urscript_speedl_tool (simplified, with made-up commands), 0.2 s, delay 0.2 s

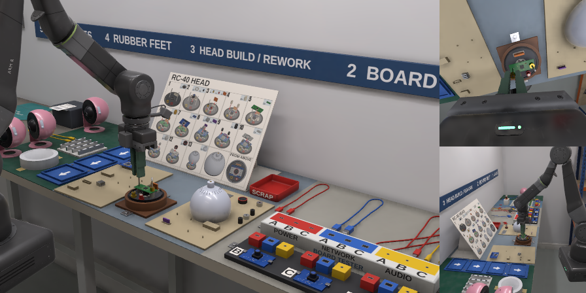R -204 509 1264, 0 100 0, 67 0 -74, 10. Base. Camera 596, 0 33 95, 100 -1 0

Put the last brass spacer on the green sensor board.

speedl(in_tool([-0.001, 0.001, 0.047, 0.00, 0.00, 0.00]), a=5)
rq_move(238)
set_base([0.000, 0.000, 0.00])
